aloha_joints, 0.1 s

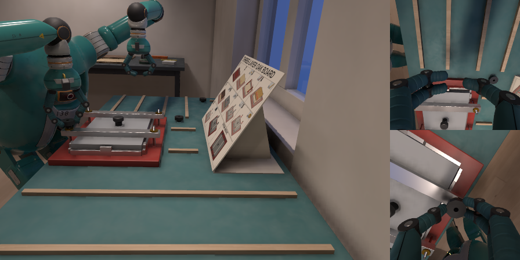R joints 97 87 -47 139 108 -96 -156, 352 -224 915, 0 0 -100, -59 -81 0, 25, tips 0 -21 144, 12 21 146, -12 21 146. L joints 150 80 -95 132 -59 84 101, 356 162 981, 0 0 -100, 93 38 1, 23, tips 0 21 130, 12 -19 130, -12 -19 131. Torso joints 366. Base. Camera 927 -777 1178, -31 88 -36, 94 34 4
[2.625, 1.396, -1.650, 2.301, -1.030, 1.458, 1.761, 0.18, 0.000, 0.021, 0.130, 0.012, -0.019, 0.130, -0.012, -0.019, 0.131, 1.698, 1.513, -0.817, 2.418, 1.878, -1.679, -2.721, 0.20, 0.000, -0.021, 0.144, 0.012, 0.021, 0.146, -0.012, 0.021, 0.146, 0.366, 0.000, 0.000, 0.000]

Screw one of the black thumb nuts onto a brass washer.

[2.617, 1.394, -1.656, 2.304, -1.037, 1.450, 1.761, 0.18, 0.000, 0.021, 0.129, 0.012, -0.019, 0.130, -0.012, -0.020, 0.131, 1.717, 1.521, -0.862, 2.422, 1.868, -1.656, -2.280, 0.08, 0.000, 0.004, 0.133, 0.012, -0.001, 0.138, -0.012, 0.001, 0.139, 0.369, 0.000, 0.000, 0.000]
